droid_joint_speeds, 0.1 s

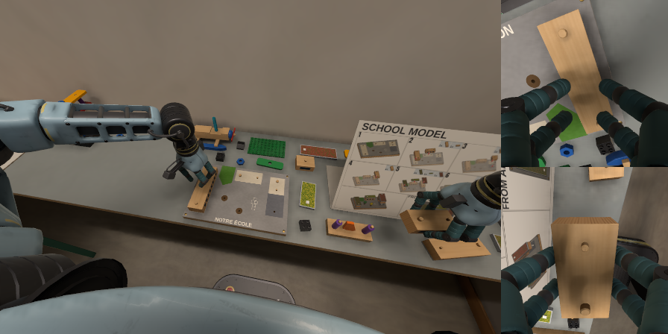R joints 103 96 -104 124 -92 90 19, 353 -393 156, 1 0 -100, -99 -16 -1, 43, tips 19 -29 130, 19 30 131, -19 30 131, -19 -29 131. L joints 105 60 -118 119 -91 73 127, 408 230 102, -1 0 -100, 34 94 0, 26, tips 19 21 131, 19 -21 131, -19 -20 131, -19 21 131. Torso joints 655. Base. Camera 124 12 586, 59 10 -80, 17 -98 0

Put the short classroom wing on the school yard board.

[-0.10, -0.79, 0.11, 0.05, 0.16, -0.10, 0.97, 0.75, 0.000, 0.000, 0.000, 0.000, 0.000, 0.000, 0.000, 0.000, 0.000, 0.000, 0.000, 0.000, 0.00, 0.00, 0.00, 0.00, 0.00, 0.00, 0.00, 0.77, 0.000, 0.000, 0.000, 0.000, 0.000, 0.000, 0.000, 0.000, 0.000, 0.000, 0.000, 0.000, 0.000, 0.000, 0.000, 0.00]
